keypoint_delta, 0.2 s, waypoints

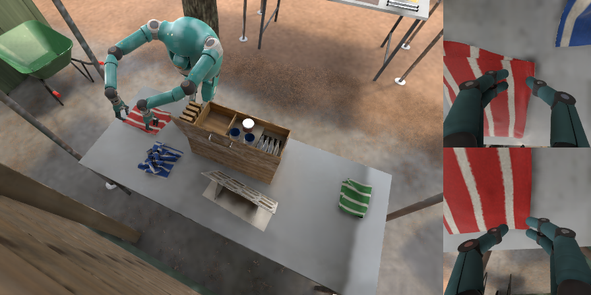R -747 1324 1024, -1 100 -1, -42 -1 -91, 29, tips 0 -23 145, 12 22 146, -12 22 147. L -526 1328 927, -1 100 0, -43 0 -91, 28, tips 0 23 146, 12 -22 147, -12 -23 146. Base. Camera 1382, -3 87 49, 100 3 0

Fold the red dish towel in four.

R501491501502500505498500496t500500500i500500500m500500500 L500491500t500500500i500500500m500501500 B500500500
